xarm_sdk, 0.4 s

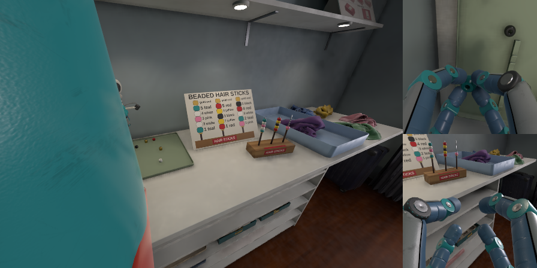R 320 -28 147, 85 53 0, 38 -61 -70, 30, tips 0 -22 123, 22 0 123, 0 21 123, -22 0 123. L 114 818 108, 3 15 -99, 65 -75 -10, 12, tips 0 11 123, 14 0 124, 0 -14 124, -12 0 123. Base. Head 58 28. Camera 123 78 408, 47 75 -47, 85 -53 0
right.set_servo_cartesian([319.8, -28.2, 146.7, -90.4, -45.7, -57.5])
right.set_gripper_position(199)
right.move_thumb(0.0, -21.7, 123.1)
right.move_index(21.5, 0.0, 123.0)
right.move_middle(0.0, 21.2, 123.2)
right.move_ring(-21.5, 0.0, 123.0)
left.set_servo_cartesian([113.9, 817.6, 107.6, -174.3, -6.9, 40.3])
left.set_gripper_position(82)
left.move_thumb(0.0, 11.4, 123.4)
left.move_index(13.5, 0.0, 123.6)
left.move_middle(0.0, -14.1, 123.6)
left.move_ring(-12.2, 0.0, 122.6)
base.move(0.0, 0.0, 0.0)
head.move(58.1, 28.0)

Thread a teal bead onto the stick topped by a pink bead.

right.set_servo_cartesian([320.1, -28.3, 146.5, -90.4, -45.7, -57.4])
right.set_gripper_position(198)
right.move_thumb(0.0, -21.8, 122.8)
right.move_index(21.3, 0.0, 123.2)
right.move_middle(0.0, 21.5, 123.3)
right.move_ring(-21.3, 0.0, 123.2)
left.set_servo_cartesian([153.5, 755.5, 165.3, -175.2, -6.4, 48.3])
left.set_gripper_position(0)
left.move_thumb(0.0, 6.2, 120.8)
left.move_index(6.1, 0.0, 119.4)
left.move_middle(0.0, -5.9, 119.6)
left.move_ring(-7.0, 0.0, 119.7)
